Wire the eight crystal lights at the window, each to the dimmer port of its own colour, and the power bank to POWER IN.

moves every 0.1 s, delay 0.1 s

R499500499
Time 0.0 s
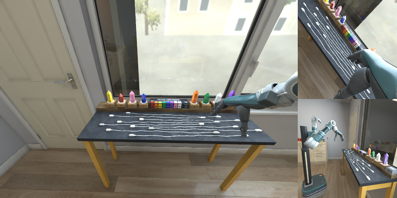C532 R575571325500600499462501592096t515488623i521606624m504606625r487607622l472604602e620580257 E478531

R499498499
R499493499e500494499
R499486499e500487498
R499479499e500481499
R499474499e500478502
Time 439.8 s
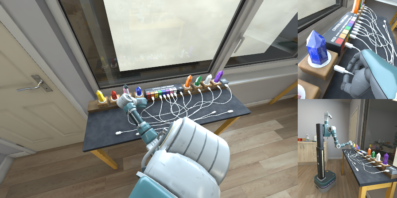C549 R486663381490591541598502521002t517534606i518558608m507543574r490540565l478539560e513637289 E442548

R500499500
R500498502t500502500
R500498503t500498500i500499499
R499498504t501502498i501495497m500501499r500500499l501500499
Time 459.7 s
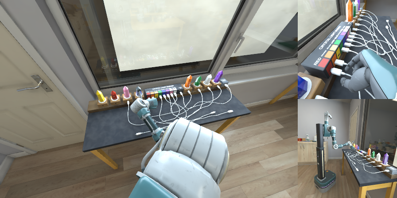C549 R504660384486579560598502521008t515530624i515563626m507543571r490541564l478540558e531639281 E442548

R499497501i501494500
Rt500504500m500500501
R500499500t500502500i500496499
R499499502t501510497i502487496m500500498r500500498l501500498
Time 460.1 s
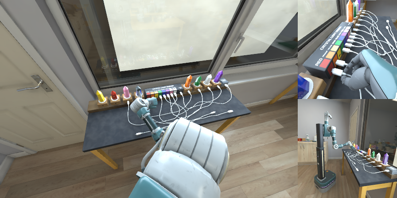C549 R504659384486579560598502521000t515535624i516557626m506544575r490541566l478539560e531638282 E442548

R498498503t500501499i500498499m500500499r500499500l501500500
R497498503t500507498i501493498m500500498r500500499l501500499
R497498504t499499501i499504501m500500501r500500501l500500501
R496499505t500502500i500497499
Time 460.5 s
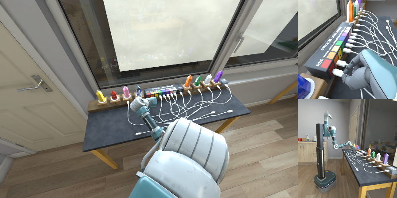C549 R503659386486579559598502521000t515539624i516555625m506544573r490540566l479539559e530638283 E442548

R496499506t501504499i501494498m500500499r500500498l500500499e501499508
Ri501493498m500500497r500500497l500500497e502499507
Rt501505498i501492497
Ri501492497m500500497r500500497l501501497
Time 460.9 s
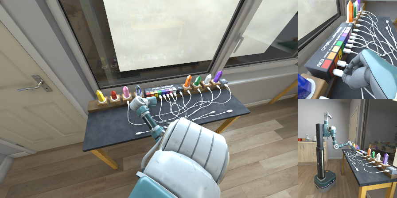C549 R503658386486579559598502520000t515539623i516554625m506544571r490540563l478540556e530638285 E442548

Rt501503499i501494498m500500497r500500497
Rm500500497l501501498
R496501507t501504499i501492498m500500497r500501497l500500498
R495502509m500500497l500500498
R494501510i501493498m500500497r500501498l500500498
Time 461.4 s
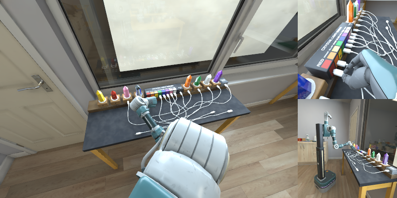C549 R503659387487580559598502520000t515539623i516554625m506544567r490541559l479540553e530638286 E442548

R493500511t501503499i501495498l500501499
R494500509t500501500i501496499r500501500
Ri501496499m500500502r500500501l500500501
Rt501499501i501496499m500500503r500500502l501499502
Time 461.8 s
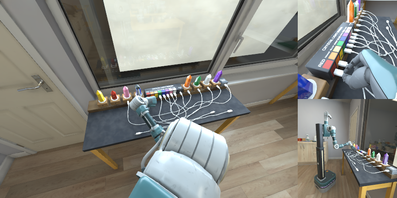C549 R502658388487580559598502520000t514540623i516556626m506544565r490542559l478541553e529638287 E442548

Rt501498501m500500504r500499503l501499503
Ri501497499
R495501506t500499500i500498499m500500501r500500501l500500501
R496501503t500500499i500499500m500500498r500500498l500500498
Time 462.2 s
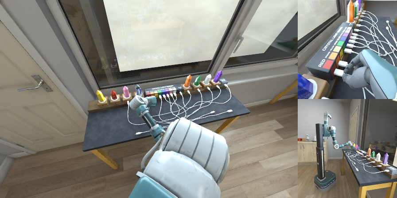C549 R502658388487580559598502520000t514540623i516556626m506544569r490541561l479540556e529638287 E442548

R498501500t500499500i500501500l500500498
R500502497t500498500i500501500r500500498
R500498496t500497501i500501500
R501489494t500499500
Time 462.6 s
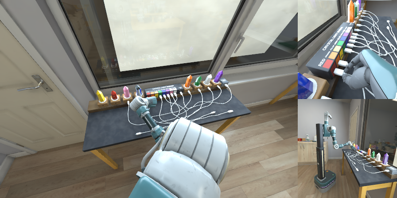C549 R503658385486579560598502521000t514538623i516558626m506544567r490541559l478540554e530638283 E442548

R501481492
R503478490t501500500i500501500m500500501r500500501l500500501
R502482491t501498501m500500502r500500503l500500502
R502490494t501497501m500501503r500500504
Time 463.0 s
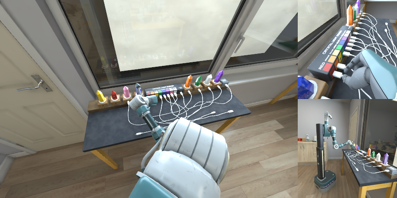C549 R504651382486579559598502521000t515537624i516559626m506544569r490541561l478540555e531638283 E442548

Rm500500502r500500504l500500502
R500500499m500500502r500499503
Rt500499500m500500502r500500502l500500502
Rm500500502r500500502
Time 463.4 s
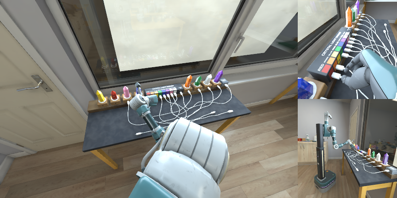C549 R504650382486579559598502521002t515535624i516559626m506544571r490540565l478540557e531638283 E442548

Rt500494501i499507501m500500502
Rt499481503i498522502
Rt500465502i499536500m500499501l501499502
Rt500461498i500537497m500499501
Rt501471496i501524496
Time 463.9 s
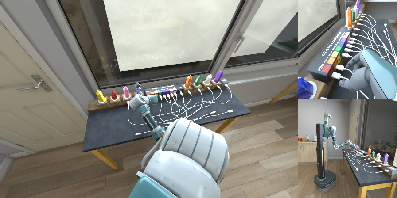C549 R504650382486579559598502521052t515503627i514595627m506544574r490540566l479539559e531638283 E442548

Ri501511497m500500501
hold
hold
R511499497499499499500t500502501i500498501e512498499
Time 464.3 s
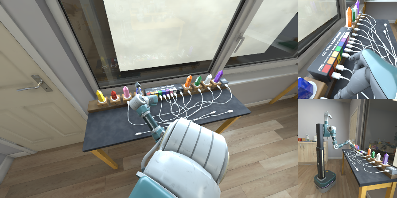C549 R504650382486579559598502521071t515488623i515603624m506544574r490540566l479539559e531638283 E442548

R524499496498497498500t500508501i500493501e523497496
R537498494496493494500t500511501i500488500e536494494
R543498494494489490500t500513501i500488497e544491493
R547498493493486487500i500489491e550487492
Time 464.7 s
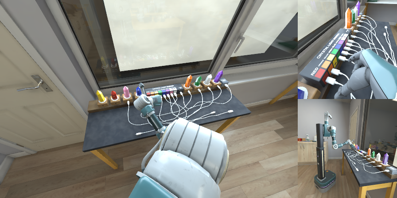C549 R516650381487583554595496530054t515499626i515590625m506544574r490540566l479539559e543636280 E442548

R550499493492485487500i500488484e552483490
R551499493492485487500t500501497i501489486e551480488
R551499493492486487500t500505493i501490492e550476488
R551499493492486487500t500510485i501490497e548473487
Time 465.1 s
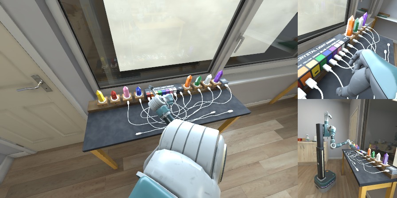C549 R536650378492590542585484550039t516505623i516575608m506544574r490540566l479539559e564628276 E442548

R551499493492486487500t500511484i501490499e545470487
R550499494493486487500t501510488i501495500e542467486
R550500494493486487500t501510495i500495500e540465486
R550499494492485487500t501510498i500497500
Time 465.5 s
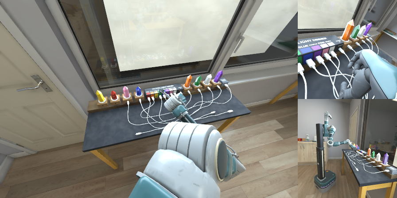C549 R554650376500594533572477566022t516518607i517567608m506544574r490540566l479539559e581616270 E442548

R550499494492486487500t501510500e528470485
R550499494492486487500t500499499i501497499e514483481
R549500494492486486500t500502498i501493497m500500497r500500498l500500498e504494479
R549499494493486486500t500501500i500500501m499500500r499500500l500500501e501497481
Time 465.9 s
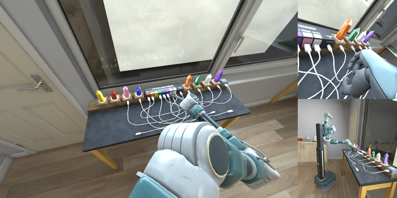C549 R575650374511597523552475581013t517526606i518563607m506544574r490540566l479539559e588607263 E442548

R550500494493486486500i499502501m500500501l500500501e501497484
R550500494492486487500r500500501l500500501e502497488
R550499494492486487500t501502500e503496492
R549499493492485486500i500501500e503495494
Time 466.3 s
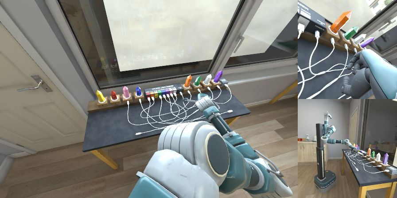C549 R598650371526595516527477593010t517528606i518563608m506544575r490540566l479539560e589605258 E442548

R549500493492485486500e504494497
R549502493492486486500e504494500
R547505494493486486500e504495503
R538514495493486486500e500500506
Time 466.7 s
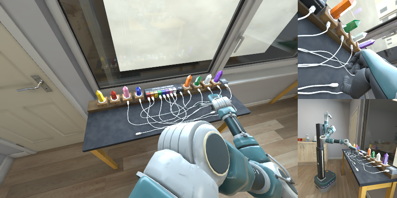C549 R619651369540591512504485599009t518530606i518564608m506544575r490540566l479539560e591603256 E442548

R527523496492485487500e497506508
R512529497492485487500e493512509
R503529498492486487500e494510508
R497525498494489489500
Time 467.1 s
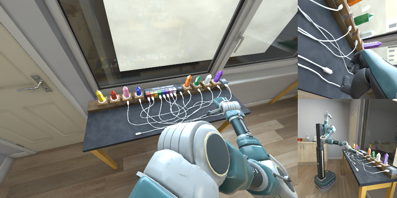C549 R626661368553584513482496598009t518530606i518564608m506544575r490540566l479539560e589606259 E442548

R497519499496493493500
R498511499498496497500
hold
hold
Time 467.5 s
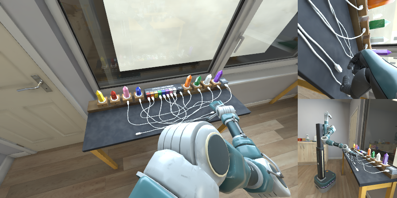C549 R626667368557581513475501597009t518530606i518564608m506544575r490540566l479539560e589606260 E442548

hold
hold
R498499500
R497499500
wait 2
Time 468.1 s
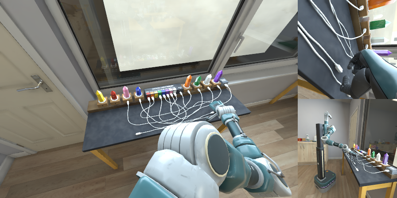C549 R626667368557581514475501597009t518530606i518564608m506544575r490540566l479539560e589606260 E442548

hold
R498501500500500499500
R496502500500499499500
R495504500
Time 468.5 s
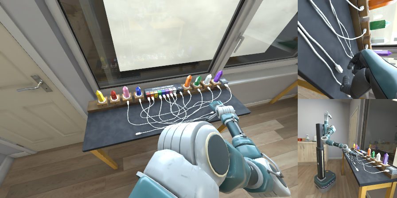C549 R626667368557581514475501597009t518530606i518564608m506544575r490540566l479539560e588607260 E442548

R495504501501498500500
R495504501501498500500
R495504500501498499500
R495504500500498499500
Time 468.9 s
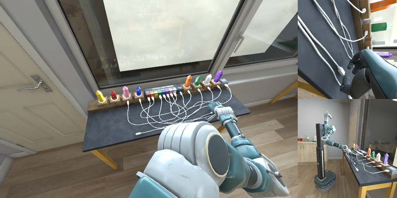C549 R624669368557580516472501596009t518530606i518564608m506544575r490540566l479539560e588607260 E442548

R495505500500498499500
R497505500500498500500
R497506499501498500500
R498505499
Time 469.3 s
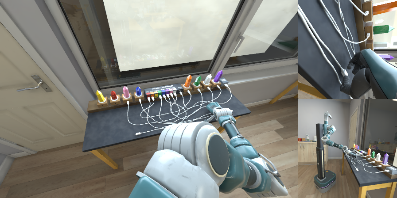C549 R623671368557580518470500595009t518530606i518564608m506544575r490540566l479539560e588607260 E442548

R498505499500499499500
R499505500
R499505500
R498505500
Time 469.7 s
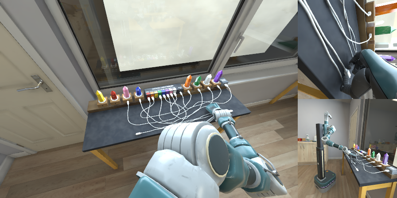C549 R623674368558580519469500595009t518530606i518564608m506544575r490540566l479539560e587608260 E442548

R498505499
R499499499
hold
Rt500500501
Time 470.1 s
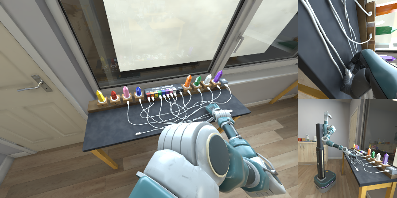C549 R623674369558580518469501595009t518530606i518564608m506544575r490540566l479539560e588608261 E442548

hold
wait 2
R499499500t500504500i500496500
R499498500t500505500i500495500
hold
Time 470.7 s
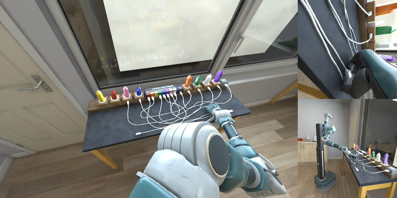C549 R623674368558580518469501595006t517532607i518562608m506544575r490540566l479539560e588608260 E442548

Ri500495500
Ri500495500
Rt501501498i501496498m500500499
Rt502511493i503489492m500500497r500500497l500501498
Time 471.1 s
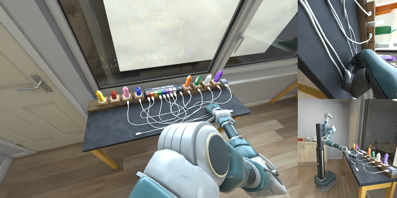C549 R623673369558580518469501595002t517534607i518558608m506544574r490540566l479539560e588608260 E442548

Rt503519487i504482486l501500497
Rt502521487i503481486m500500497r500500497l501500497
Rt503522486i503479485m500500497r500500497l501501498
Rm500500497r500500497l501500498
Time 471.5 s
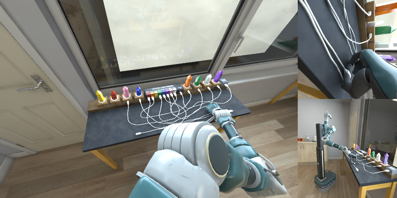C549 R623673368558580518469501595001t517535606i519558608m507544570r490540562l479540556e588608260 E442548

Rm500500497r500500497l500500498
Rt503522485i505478484m500500497r500500497l500500498
R498494501
R498484504500499500500m500500497r500501497l500501498
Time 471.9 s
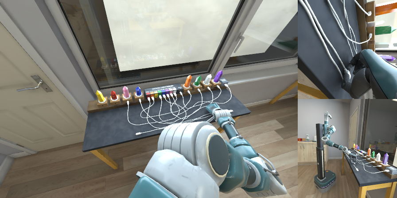C549 R623673368558580518469501595001t518535606i518557608m507544567r490540559l479540554e588608260 E442548

R497472508500497500500
R495461513500494500500e512483505
R488459518500491500500i505478483m500501498r499501499l500501499e506492507
R476463524500489500500e497506513
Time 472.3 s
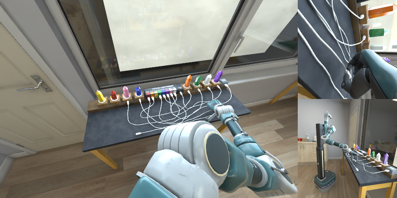C549 R622662372556580522464500593001t518535606i519557608m507544565r490541557l479541552e591603261 E442548

R463475529500488500500e495508519
R455487531501488500500r500502499l500500499e495506523
R451496527500488500500e497503522
R447500522500489500500
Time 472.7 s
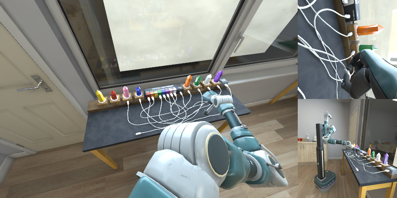C549 R605653385551580532447500585001t518535606i519557608m507545563r490543556l478541551e589606268 E442548

R445500514500489500500
R442500505500488501500
R442500498500488501500
R442500494501488501500
